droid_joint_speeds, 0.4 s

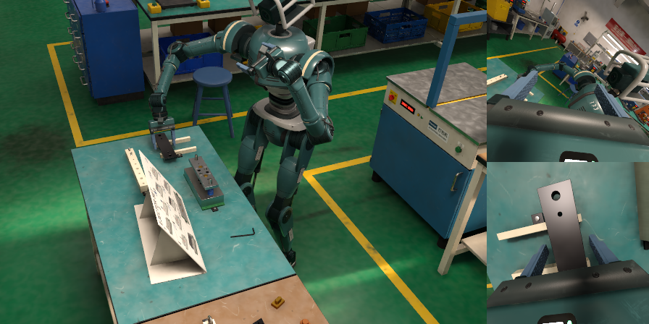R joints 44 62 -71 95 79 -55 -39, 436 -294 34, 12 29 -95, 92 -39 0, 78. L joints 65 39 -10 98 -44 87 -2, 375 162 608, -20 -97 -11, -90 14 41, 110. Torso joints 477. Base. Camera 1634 1284 1367, -60 -54 -59, -69 72 4

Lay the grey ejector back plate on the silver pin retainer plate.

[0.00, 0.00, 0.00, 0.00, 0.00, 0.00, 0.00, 0.74, 0.00, 0.00, 0.00, 0.00, 0.00, 0.00, 0.00, 0.00, 0.000, 0.000, 0.000, 0.000]
